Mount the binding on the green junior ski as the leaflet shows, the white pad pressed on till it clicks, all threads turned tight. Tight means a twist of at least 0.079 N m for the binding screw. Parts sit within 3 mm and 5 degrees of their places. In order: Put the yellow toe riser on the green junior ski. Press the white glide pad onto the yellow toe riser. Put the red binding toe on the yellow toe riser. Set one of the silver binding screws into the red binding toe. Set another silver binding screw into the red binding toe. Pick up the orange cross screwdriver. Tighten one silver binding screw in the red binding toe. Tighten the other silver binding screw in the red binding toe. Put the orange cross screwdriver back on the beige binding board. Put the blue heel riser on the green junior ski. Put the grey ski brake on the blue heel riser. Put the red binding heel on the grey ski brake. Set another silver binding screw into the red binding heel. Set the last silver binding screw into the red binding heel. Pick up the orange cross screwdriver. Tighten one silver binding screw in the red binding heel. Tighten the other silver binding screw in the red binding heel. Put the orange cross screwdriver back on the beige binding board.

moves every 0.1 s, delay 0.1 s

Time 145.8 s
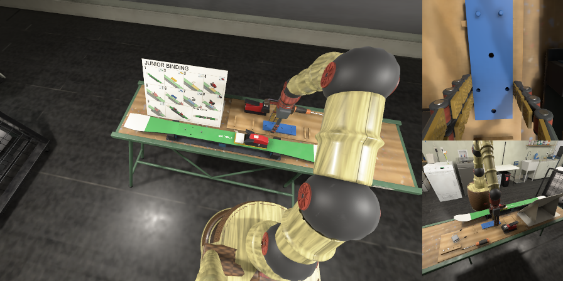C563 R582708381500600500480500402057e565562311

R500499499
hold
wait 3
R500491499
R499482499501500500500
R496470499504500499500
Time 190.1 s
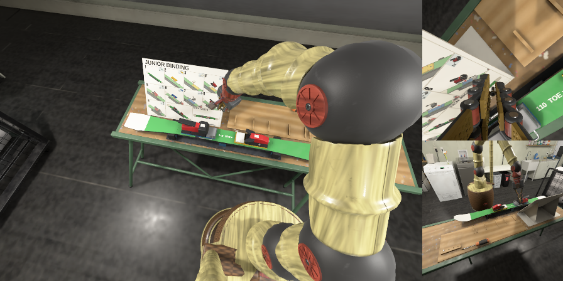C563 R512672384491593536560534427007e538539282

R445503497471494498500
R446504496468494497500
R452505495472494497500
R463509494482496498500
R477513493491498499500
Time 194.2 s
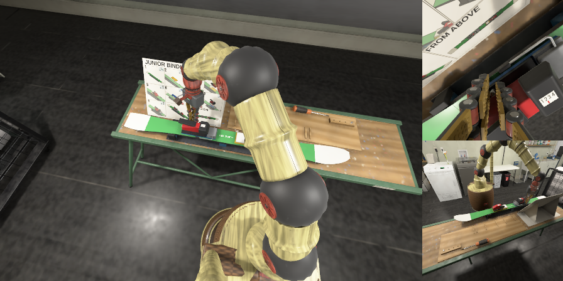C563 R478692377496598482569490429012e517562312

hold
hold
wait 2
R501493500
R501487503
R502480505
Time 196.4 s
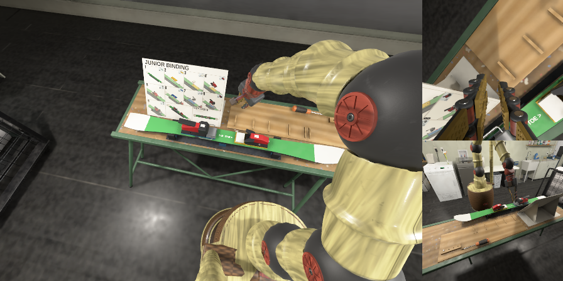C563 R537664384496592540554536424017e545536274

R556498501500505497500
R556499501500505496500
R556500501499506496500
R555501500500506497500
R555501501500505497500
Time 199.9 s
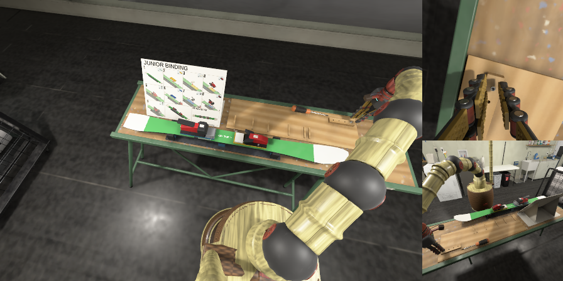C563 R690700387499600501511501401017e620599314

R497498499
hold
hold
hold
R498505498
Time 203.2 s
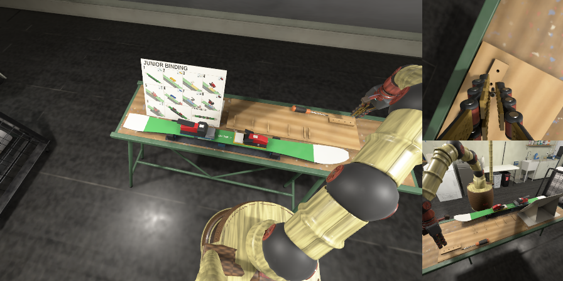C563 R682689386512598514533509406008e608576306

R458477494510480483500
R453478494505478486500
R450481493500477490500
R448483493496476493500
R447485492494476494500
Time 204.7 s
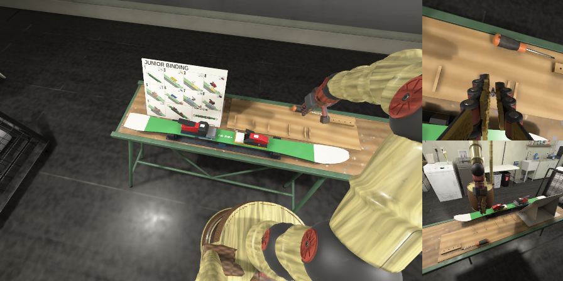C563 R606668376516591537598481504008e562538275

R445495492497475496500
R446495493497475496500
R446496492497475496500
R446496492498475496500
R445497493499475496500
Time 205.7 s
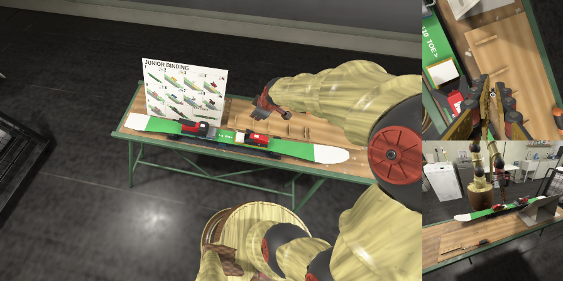C563 R548666368501593538551467580008e547534262

R445500492500475497500
R445501493500475496500
R446502493501475496500
R446503492501475497500
R446504492500475496500
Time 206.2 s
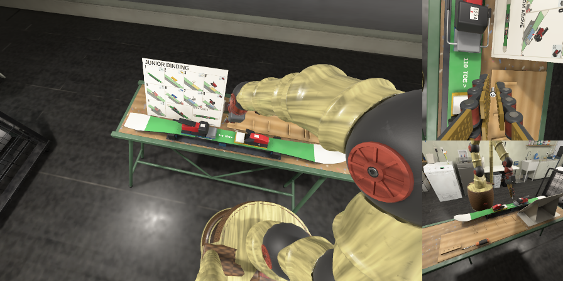C563 R516667364492593537502463593008e542534263

R446504492498475493500
R446505492495476489500
R446507492492476486500
R448510492491476485500
R453513493492478486500
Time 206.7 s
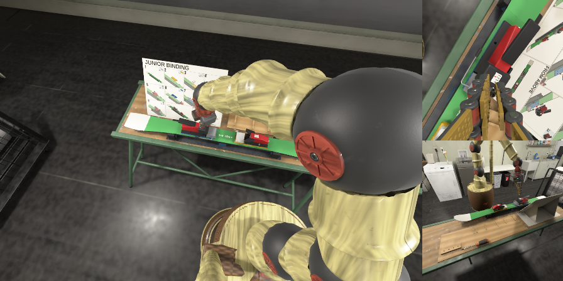C563 R490670360492595529460470587008e531537271

R465516495496483490500
R478518498499489495500
R492522501500494499500
R501524504
R503521505
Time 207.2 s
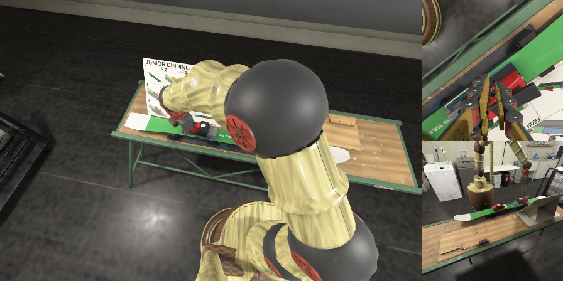C563 R471681358504598519430489571008e518544282

R502514503
R501507501
Re490496513
Re490494511
R501498499
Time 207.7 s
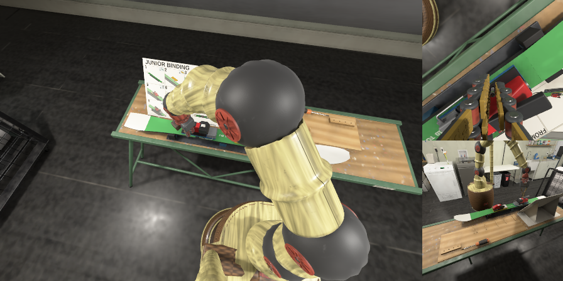C563 R472688360503598520430488571008e515547286

Re490495511
R500499499
hold
hold
R502498498
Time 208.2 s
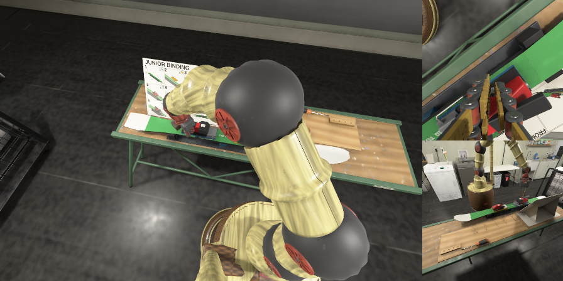C563 R471688360503598520430488571008e515548286

R503498498
hold
hold
hold
R500499501
R500500502
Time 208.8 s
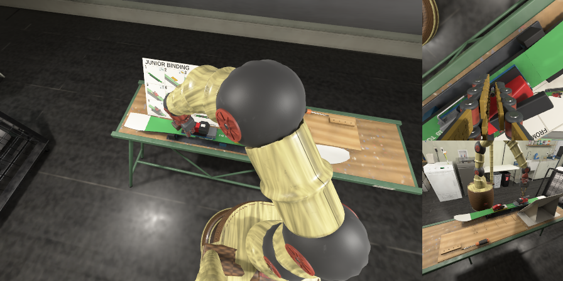C563 R472688360503598520430488571008e515547286

R501500501
R501501499
R501501498500500500500
R501501499
R501501499
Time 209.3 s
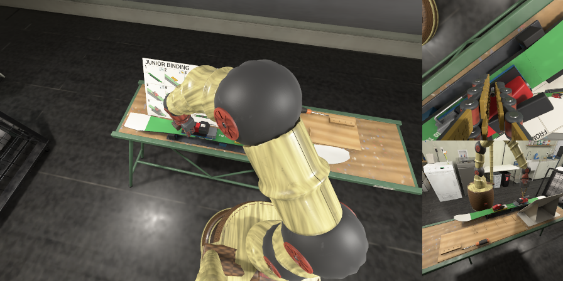C563 R472690361503598520430488571008e515548287

R501502499
R501503499
R501503499
hold
R501499499
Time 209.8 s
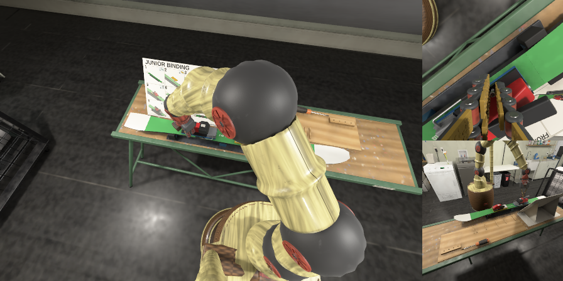C563 R472691361503598520430488571008e514549288

hold
hold
R501498499500500500510
R501498499500500500505
hold
hold
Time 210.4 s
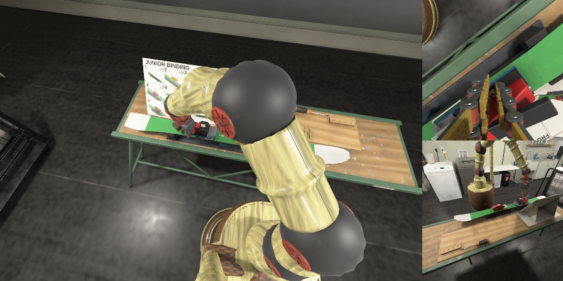C563 R472692361504598519430489571009e514549288

hold
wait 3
R501494496
R500488494
R500481493
R501476494
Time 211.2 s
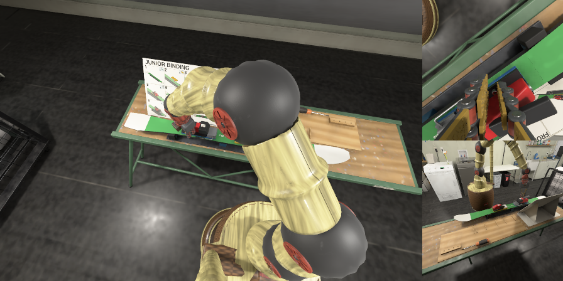C563 R472691360504598519430489571013e515548286

R505472497500502501500
R512470500500503502500
R523472505503504506500
R533476509505505509500
R541480512507507511500
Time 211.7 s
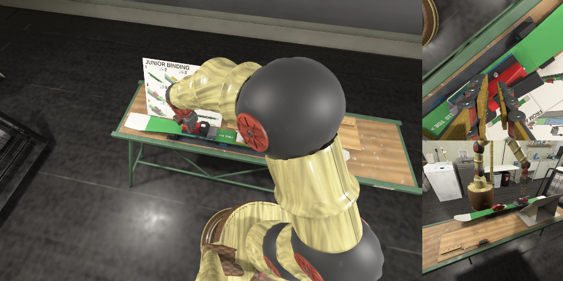C563 R477676360500598521434484573013e523541279

R546482515509507512529
R548486515509507509500
R550488515507508505500
R550491515504509501500
R551493516501509499500
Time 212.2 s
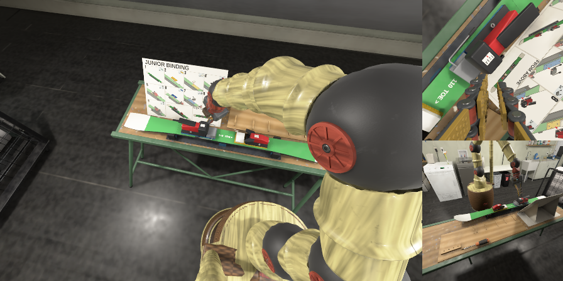C563 R500668368486592536448463577013e537536270

R551495516501509498500
R552496516501509498500
R552497515500509498500
R552498515500510498500
R552501515501510498500
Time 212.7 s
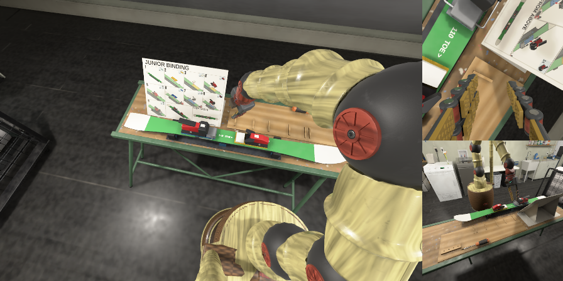C563 R525666376493592539459462583042e544535271

R552502515501509498500
R552503515501509498500
R552504515501509499500
R551505515501509499500
R551506516501509498500
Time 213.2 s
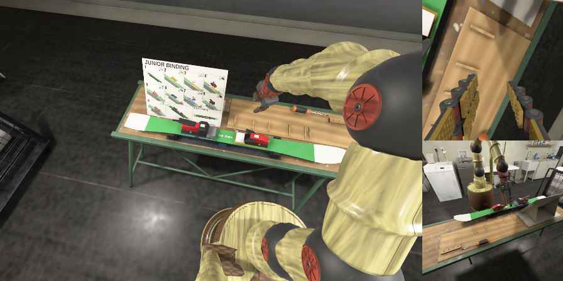C563 R555668386501592540475461589042e550537277

R551508516501509498500
R551509515501509499500
R550511515501509499500
R550512515501509499500
R549515515502509499500
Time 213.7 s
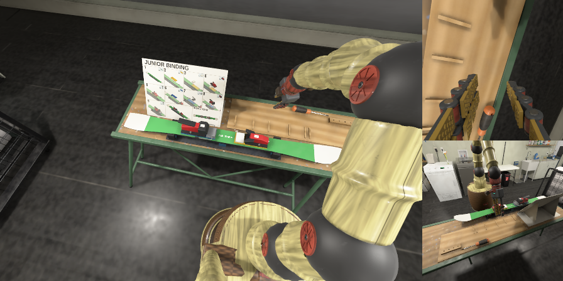C563 R581673394508591541489460591042e558543287

R549516514501509500500
R547519513496509502500
R546521514490508504500
R543525513484508506500
R541526512479508508500
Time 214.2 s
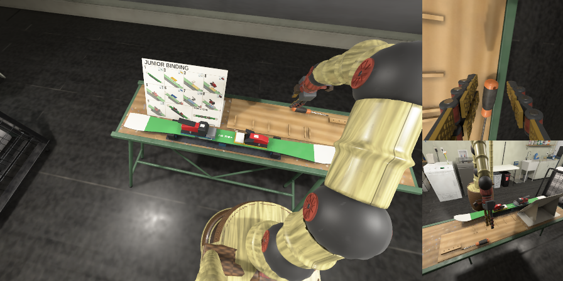C563 R607683403511594533504466594042e571553302

R536527509480508508500
R530526507484507506500
R520520503490505504500
R512512502496503502500
R505504500499502500500
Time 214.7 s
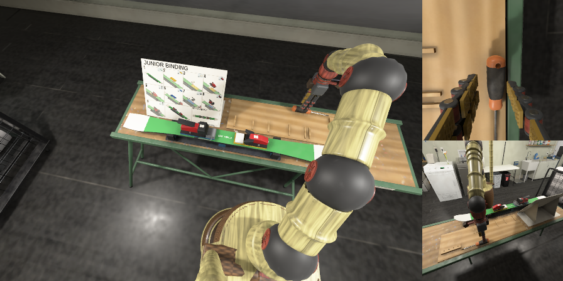C563 R624697406500600501519499598042e585576321

hold
hold
hold
hold
R499499499
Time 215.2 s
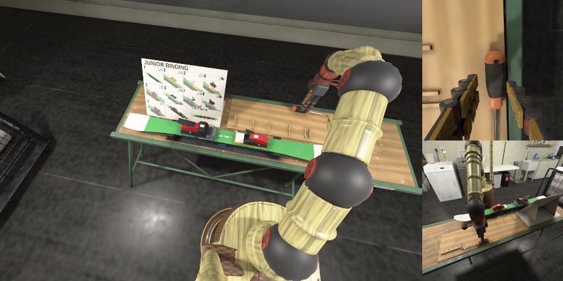C563 R626699407499600500521500598042e587578323

R498499499
hold
R498498500
hold
hold
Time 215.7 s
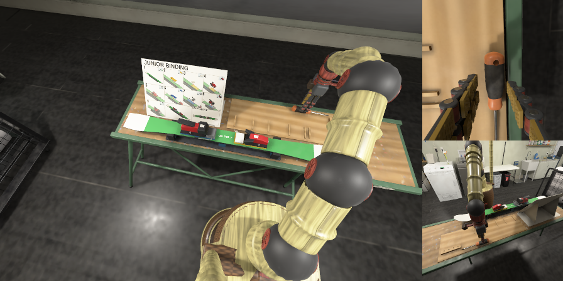C563 R625699407500600500521500598042e587579323

hold
R500504499500501500500
R500510500500502500500
R500516500
R500518500
R499516499
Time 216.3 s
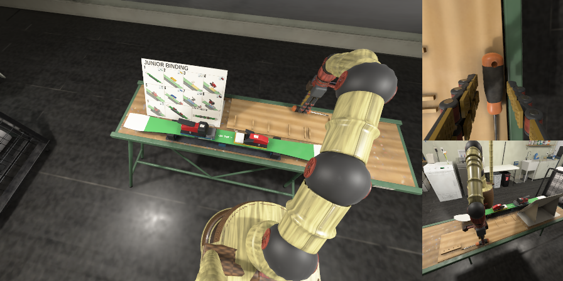C563 R626704408499600500523500597042e587581325

R499509499
R499503499
hold
hold
R499498499500500499486
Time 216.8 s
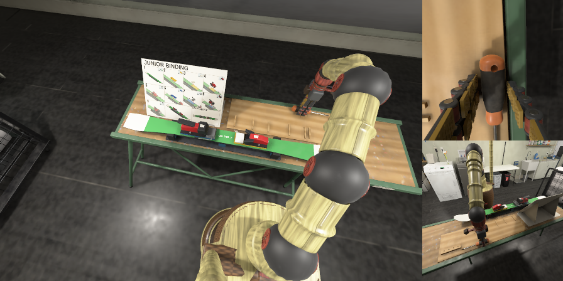C563 R626709408499600500523500597042e588584326

hold
hold
hold
hold
hold
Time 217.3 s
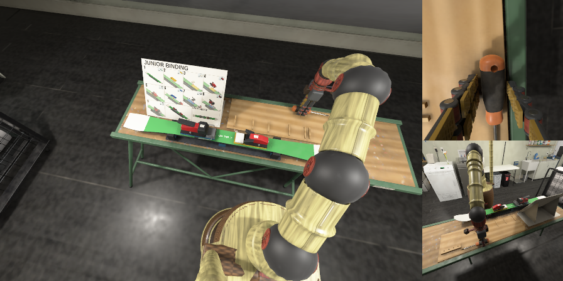C563 R626709408500600500523500597039e588584326

hold
hold
R499498499501500500495
hold
hold
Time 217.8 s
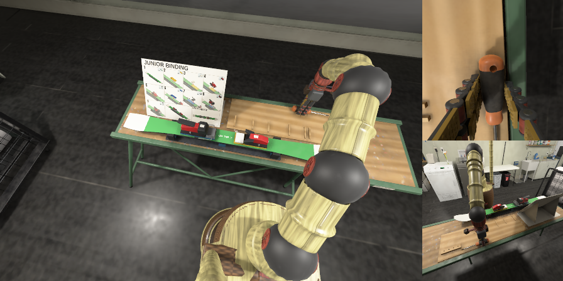C563 R626709408500600500523500597032e588584326

hold
R499497499
R499490499
R499481499500500501500
R499470499501500508500
R500463497503500516500
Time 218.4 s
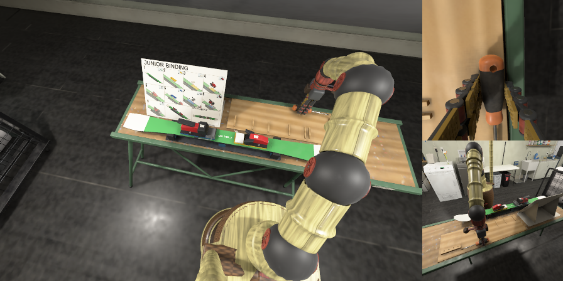C563 R626706408499600501523499597032e588582324

R502455495505499526500
R505450491507499533500
R511451485508498536500
R516457480508498535500
R518473479507499528500
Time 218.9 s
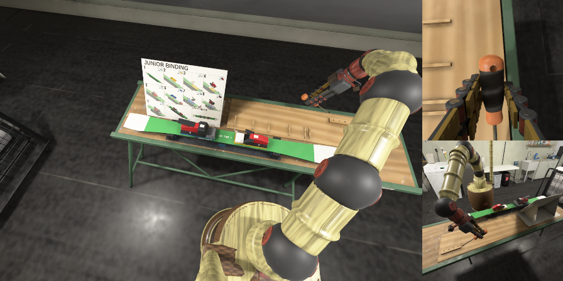C563 R627686405461592508522501598032e603582317

R515490481505499520500
R509505488
R507512494501500503500
R506513497500500500500
R508510497500500497500
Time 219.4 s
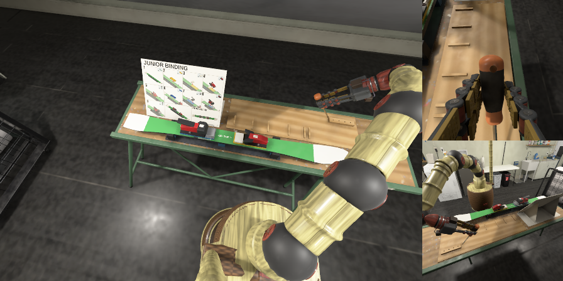C563 R634679398431571514520500598032e615593314

R512500496498500491500
R515488495497500485500
R516482494496500481500
R516483494496500481500
R517485495496500481500
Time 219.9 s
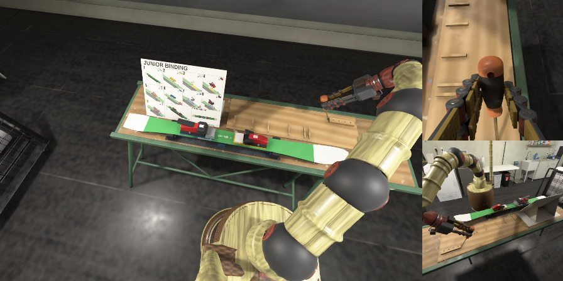C563 R641680396442580512520500598032e613588313

R518487496496500481500
R519489496496500481500
R519490495496500481500
R518492494496500481500
R518493494496500482500
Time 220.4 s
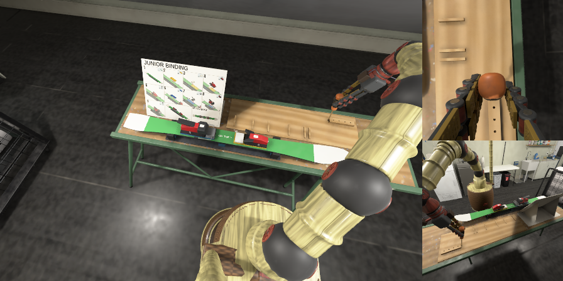C563 R653673394475597505520500598032e606577311

R516495495497500484500
R512496497498500487490
R506497498
R501497498499500497500
hold
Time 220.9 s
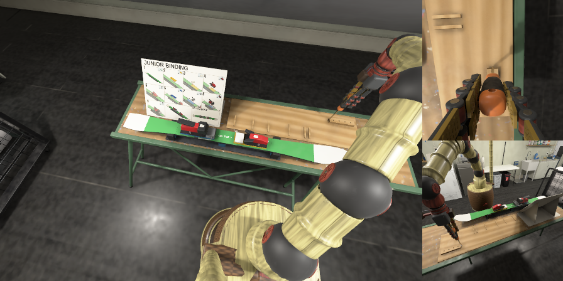C563 R661672392499600501520499598032e601571311

hold
hold
hold
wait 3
R499496499
R498490499
